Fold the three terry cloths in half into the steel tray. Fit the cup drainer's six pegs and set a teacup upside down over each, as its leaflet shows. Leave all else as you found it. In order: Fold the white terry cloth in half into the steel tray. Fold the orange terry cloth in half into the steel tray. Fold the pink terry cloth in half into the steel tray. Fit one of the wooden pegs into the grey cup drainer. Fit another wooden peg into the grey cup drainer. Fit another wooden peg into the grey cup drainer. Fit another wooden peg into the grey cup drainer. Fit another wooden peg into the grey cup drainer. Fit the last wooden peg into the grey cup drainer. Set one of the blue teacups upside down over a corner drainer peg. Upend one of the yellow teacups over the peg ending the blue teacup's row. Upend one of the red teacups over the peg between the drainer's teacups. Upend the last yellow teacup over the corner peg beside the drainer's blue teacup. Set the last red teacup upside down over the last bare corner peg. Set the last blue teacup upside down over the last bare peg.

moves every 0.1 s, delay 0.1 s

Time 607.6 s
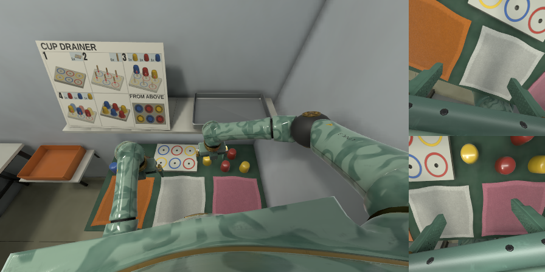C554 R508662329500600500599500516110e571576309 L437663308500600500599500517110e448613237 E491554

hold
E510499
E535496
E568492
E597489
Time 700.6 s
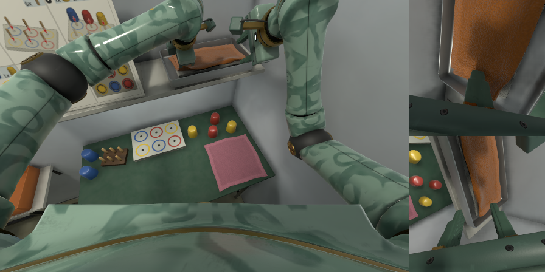C558 R528561363476569568476428565045e568583295 L478578375480582554528557423000e429547309 E500558

L503501489
L504500489
L504499489
L504499489501500500500
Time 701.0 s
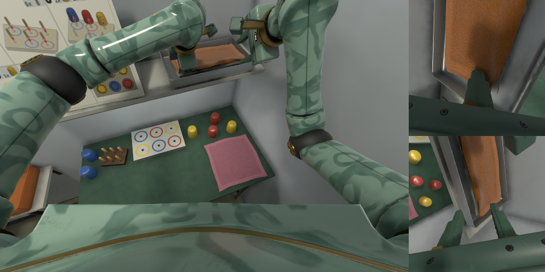C558 R528561363475569568476428565045e568583295 L479579371480582554528558423000e428547309 E500558

L503499489502500501500
L504499489
L504497489502500501500
L503496490
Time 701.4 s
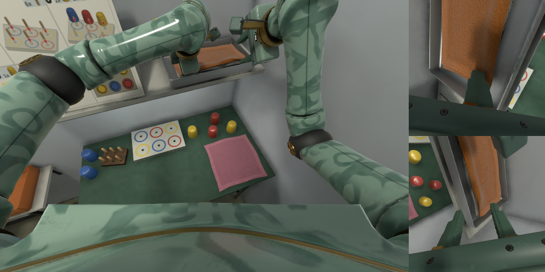C558 R528561363475569568476428565045e568583295 L481579367479581556528559424000e427547309 E500558

L502493490502500501500
L502490490503500501500
L502487491503500501500
L501484491503500501500
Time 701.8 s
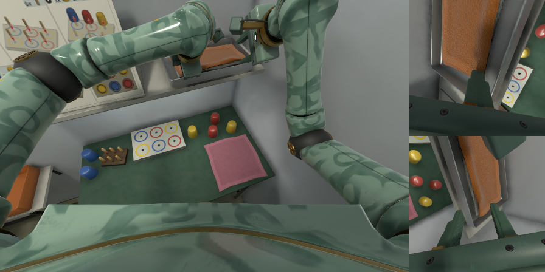C558 R528561363475569568476428565045e568583295 L482576362479578559527563427000e427545309 E500558

L500483488503500501500
L499482485503500501522
L499483482503500502500
L498484480504500502519
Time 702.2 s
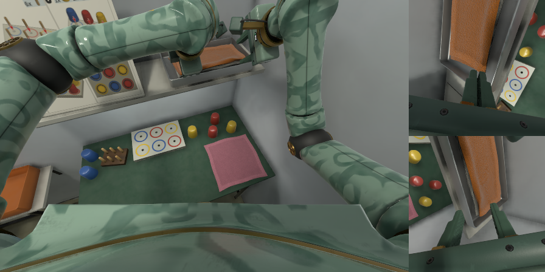C558 R528561363475569568476428565045e568583295 L483569358478575563525567430019e425539309 E500558

L498487480504499501500
L498490481502499501507
L498492485501500501500
L498494489501500501500
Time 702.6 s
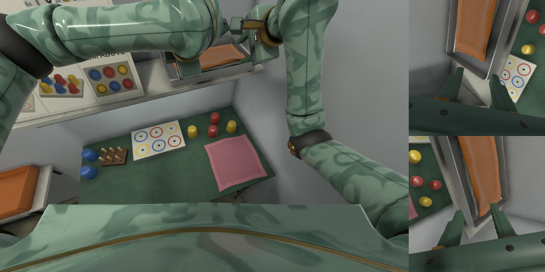C558 R528561363475569568476428565045e568583295 L482563349476570567524571434045e424530309 E500558

L499497494
hold
hold
hold
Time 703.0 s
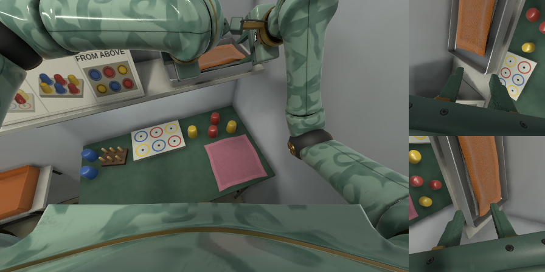C558 R528561363475569568476428565045e568583295 L481561346475570567524572435045e423527309 E500558

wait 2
R500501500499501501500
R502504500497504503500
R504509500496507505500
R505514500494511508500
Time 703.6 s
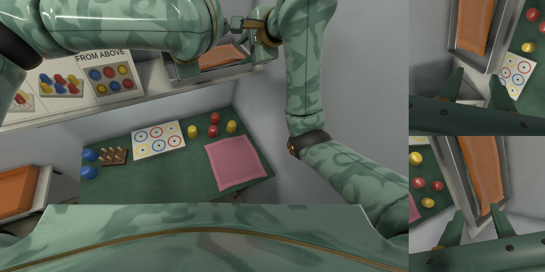C558 R528563363476571567481429568045e568583295 L481561346475570567524572434045e423527309 E500558

R507518500491515512500e501507495
R509523500489519514500e504508493
R511528499488523515500e503509491
R512532498486527517500e502511490
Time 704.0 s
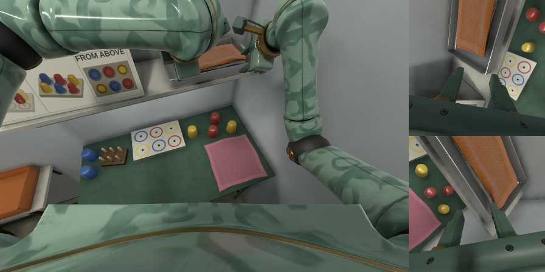C558 R532572363479576562512439579045e568586292 L481561346475570567524572434045e423527309 E500558

R513535496485530518500e502512489
R514539494484533519500e502513487
R516542492483537519500e502513485
R517544490483539518500e502513485
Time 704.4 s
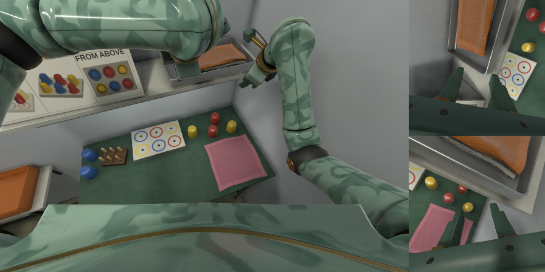C558 R538588362483584552562468572045e569592287 L481561346475570567524572434045e424527309 E500558

R517545488483541517500e503513484
R517545485483543516500e503513484
R517544483484544514500e503512483
R517544481485544512500e502512482
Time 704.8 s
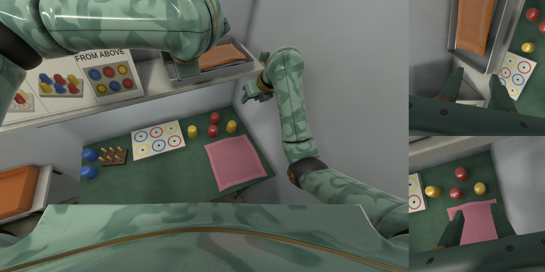C558 R545608356489592537597502523045e570597280 L481561346475570567524572434045e423527309 E500558

R517543479486543510500e502511482
R517541477486543508500e503510483
R516539477487541507500e503509484
R514535477489539505500e502509484
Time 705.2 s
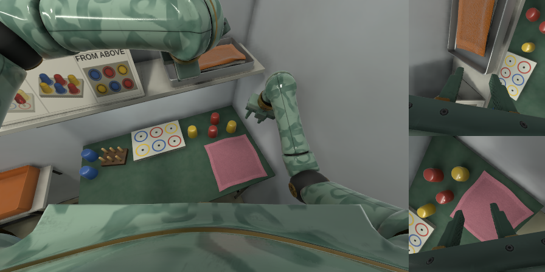C558 R553627347495598521589514457045e571602272 L481561346475570567524572434045e423527309 E500558

R513532477490535503500e501507485
R512528478491532501500e501506487
R510524480492528500500e501505489
R509519483493523500500e501504491
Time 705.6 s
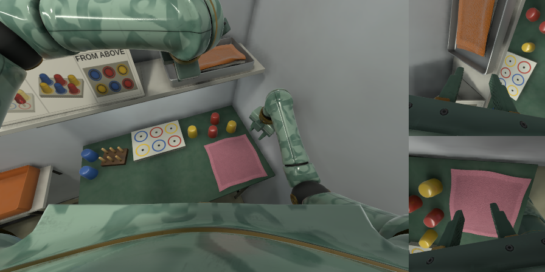C558 R558641337498600508555507417045e572606265 L481561346475570567524572434045e423527309 E500558

R507516486495519500500e501503492
R505511489496514499500e501502494
R503507492498509499500
R501503497499504500500
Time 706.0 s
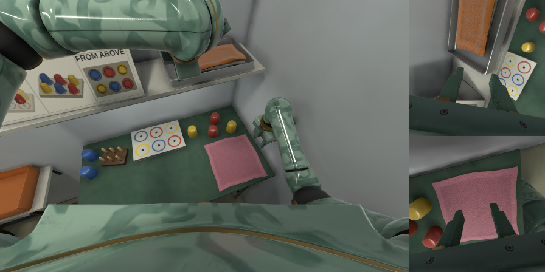C558 R561647332500600500531500405045e573607262 L481561346475570567524572434045e423527309 E500558

R500500499
R500499500
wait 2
L500501500
L503508500498500499500
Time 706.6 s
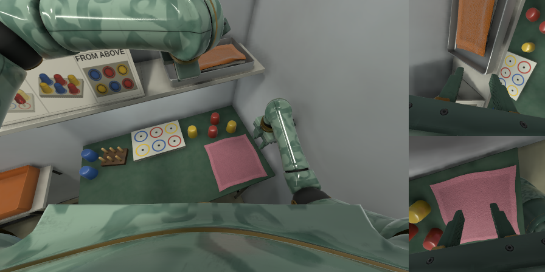C558 R561648331500600500530500404045e573607261 L481561346475570567524572434045e423527309 E500558

L510521500494500498500
L517536500490501497500
L522550499486501496500
L527563495483501494500
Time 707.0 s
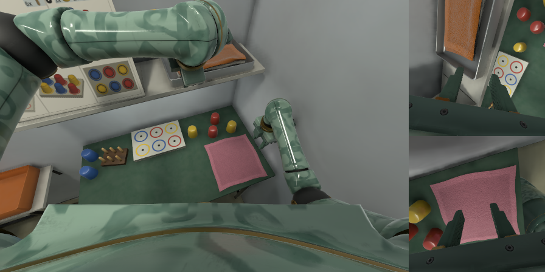C558 R561648332500600500530500404045e573607262 L486570347477576561525565428045e427534310 E500558

L532573489481502493500
L534580482480502493500e524560490
L534582474480502492500e525562484
L534581467481502492500e523559478
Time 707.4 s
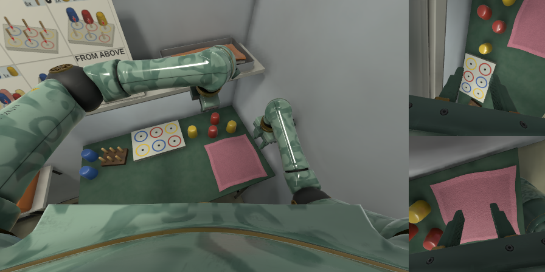C558 R561648331500600500530500404045e573607261 L498601343485592537529540413045e436555308 E500558

L531576463482502493500e522554474
L527567461484501493500e520546472
L522556462487501494500e516537473
L516542468490501496500e512527478
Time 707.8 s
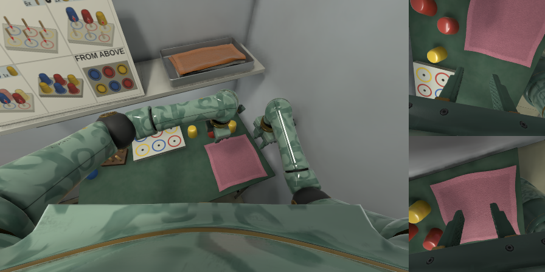C558 R561647331500600500530500404045e573607261 L512634328495599511530512405045e447578298 E500558

L511528477493501497500e508518485
L506513489e503509492
L501504497
hold
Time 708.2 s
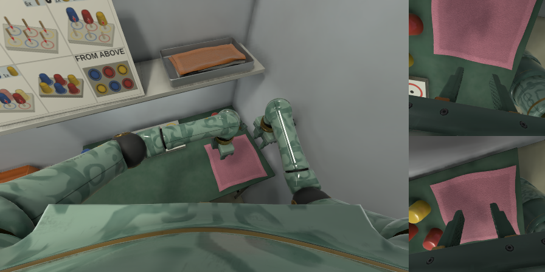C558 R561648331500600500530500404045e573607262 L517647318500600500529500404045e451586291 E500558

hold
hold
R500502499 L500501499
R500508499e501508500 L500508499e500508501
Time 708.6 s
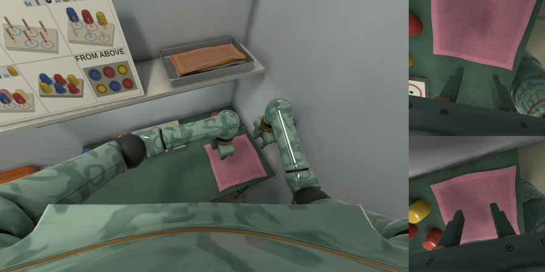C558 R561648331500600500530500404045e573607261 L517648318500600500529500404045e450587291 E500558

R500516500e501517500 L500516500e500517501
R500523500e501522500 L500522500e500522501
R500524500e501522500 L500524500e500522501
R500522499e500521500 L500522500e499521502
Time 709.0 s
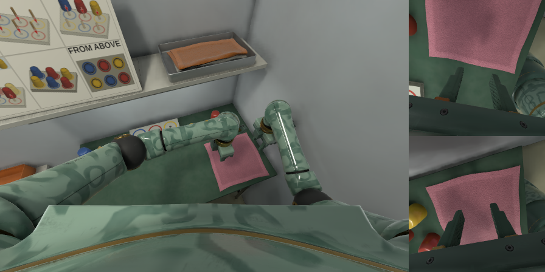C558 R561649330500600500530500404045e573606260 L517649317500600500529500404045e450586290 E500558

R500516500e499521501 L500516500e498519504
R500507500e498515502 L500507500e498513504
Le499505502
hold
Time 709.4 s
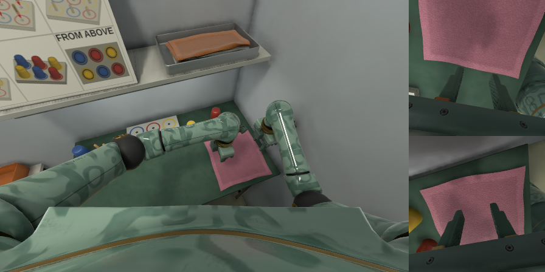C558 R561647329500600500530500405045e573608259 L517647316500600500529500404045e450587290 E500558

hold
hold
R500504501 L500504500
R500508502500500500503 L500509501500500500503
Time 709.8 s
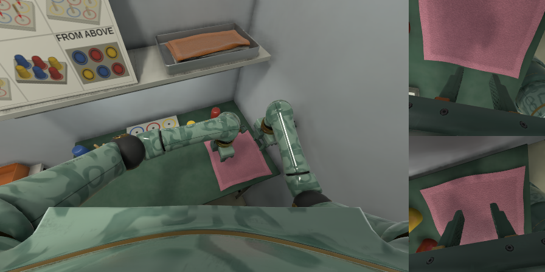C558 R561648329500600500530500404045e573608259 L517648316500600500529500404045e450587290 E500558

R501513502 L501513501
R501517503 L501517502
R502522504 L500522502500499500500
R502524504 L500524503500499500503
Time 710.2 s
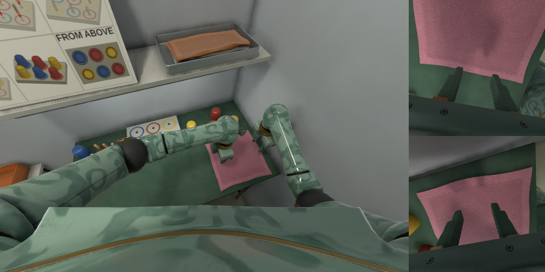C558 R562654331500600500530500404048e574608260 L517654317500600500530500404048e452588289 E500558

R501524503501499499500 L501523503
R501522503501499499503 L501521502
R501519502 L501519501
R500516501 L500516501
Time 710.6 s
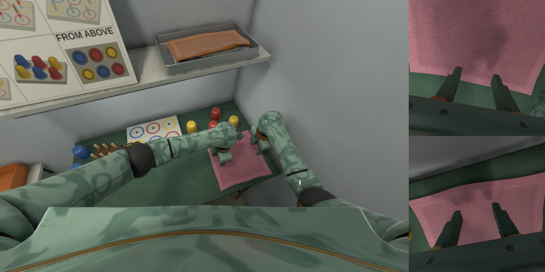C558 R562665332501600500530500405051e576607261 L517664318499600499530500405051e456590286 E500558

R500512501 L500512500
R500508500 L500509500
R500506499 L500506500
R500504499 L500504500
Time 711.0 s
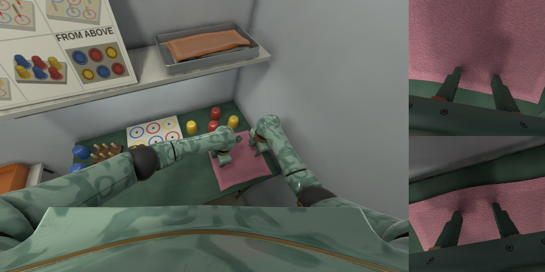C558 R562670333501600500530500405051e576606262 L517670318500600500531500405051e459591285 E500558

R500502500
hold
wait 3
L500501499
R499501500 L500502499
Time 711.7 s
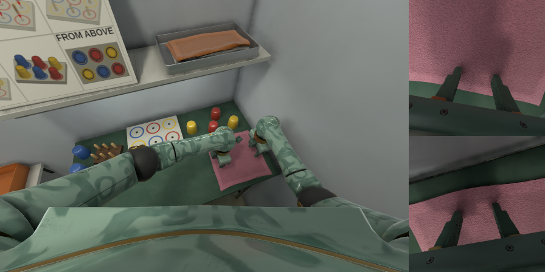C558 R562671333501600500530500405051e576606262 L517671318500600500530500405051e459591284 E500558

R499503500 L500502500
R500503500 L500502500
R500502499500500500497 L500503500
R500502499 L500503499
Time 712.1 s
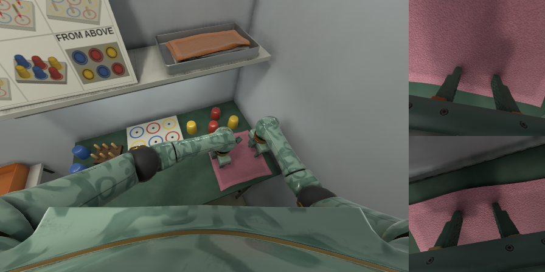C558 R562671333501600500530500405051e576606262 L517672318500600500531500405051e460591284 E500558

L500503499
R500503500
hold
R500502499
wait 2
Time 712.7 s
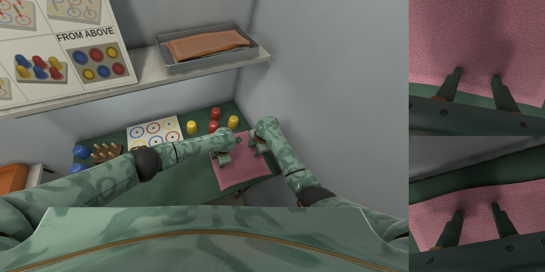C558 R562672333501600500530500405048e576606262 L518672318500600500530500405051e460591284 E500558

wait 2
R500502500500500501494 L500502500500500500490
L500502500500500500490
L499502500500500500490
R500503499 L499502500
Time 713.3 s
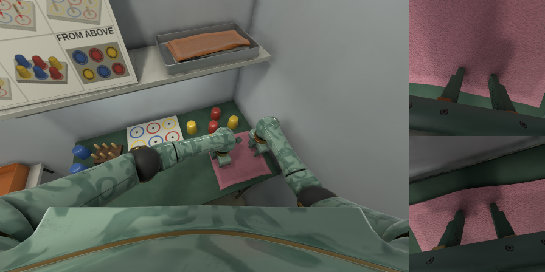C558 R562672333500600501530501405043e576606262 L518672318500600500530500405041e460591284 E500558

R500503499499500500490 L499503500500500500496
R500502499499500500490
hold
hold
R500503499500500500493 L499502500500499500492
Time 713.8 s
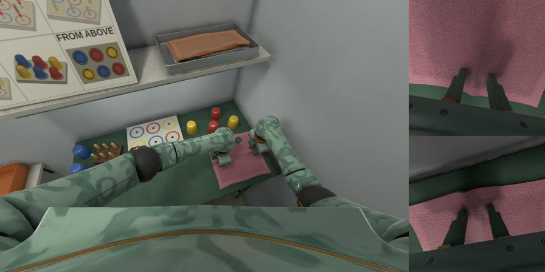C558 R562672333500600500530500405034e576606263 L518672318500600500530500405035e460591284 E500558

hold
L499503500500500500500
hold
R501503499500500499492 L499502500500500500493
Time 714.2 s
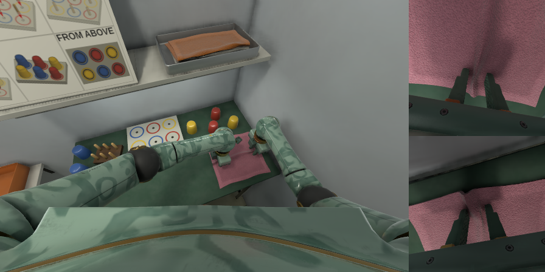C558 R562672333500600500530500405028e576606263 L518672318500600500530500405028e460591284 E500558

hold
hold
L499503500
R501502499499500500492 L499503500500500500490
L499503500500500500490
